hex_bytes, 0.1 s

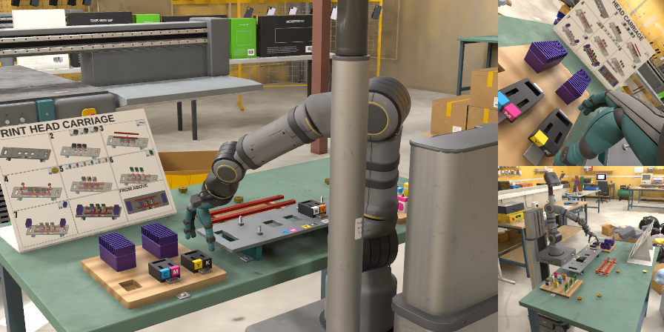R -106 498 1256, 0 100 1, -57 0 82, 72, tips 13 -3 105, 20 81 105, 5 82 106. Base. Camera 1390, 0 26 97, 100 1 0

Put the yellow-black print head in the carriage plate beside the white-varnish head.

80C8028228008008001B0800800800800800800800800800800800800
